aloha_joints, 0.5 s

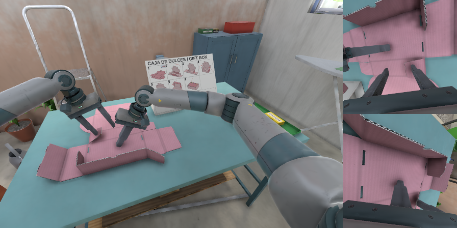R joints 77 27 -80 95 -88 65 -114, 625 30 816, 2 55 -84, 1 84 55, 0. L joints 86 26 -81 77 97 -83 48, 706 83 855, -1 -30 -95, 3 95 -30, 76. Torso joints 573. Base. Head -21 37. Camera 132 -31 1314, 74 -28 -61, -35 -94 0
[1.505, 0.454, -1.417, 1.342, 1.685, -1.449, 0.845, 0.59, 1.348, 0.473, -1.391, 1.666, -1.544, 1.128, -1.996, 0.00, 0.573, 0.000, 0.000, 0.000, -0.360, 0.650]

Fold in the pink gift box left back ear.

[1.517, 0.436, -1.436, 1.329, 1.675, -1.467, 0.853, 0.59, 1.338, 0.465, -1.405, 1.656, -1.552, 1.130, -1.996, 0.00, 0.572, 0.000, 0.000, 0.000, -0.360, 0.650]
